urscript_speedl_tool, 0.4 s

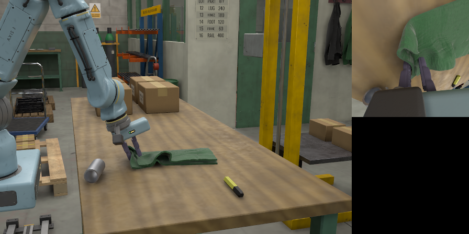R -127 344 1056, 33 94 9, 90 -34 26, 16. Base. Camera 369, 0 21 98, 100 0 0

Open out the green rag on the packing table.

speedl(in_tool([-0.003, -0.044, -0.091, 0.02, -0.02, 0.07]), a=5)
rq_move(166)
set_base([0.000, 0.000, 0.000])
